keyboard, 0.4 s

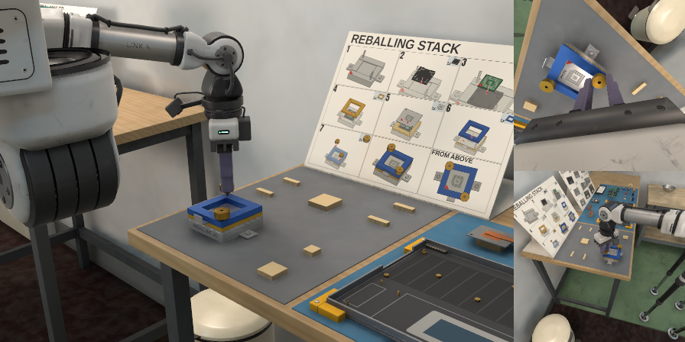R -72 408 1068, -1 100 0, -5 0 100, 24. Base. Camera 471, -2 34 94, 100 5 0

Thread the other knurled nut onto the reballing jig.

> a3 x24
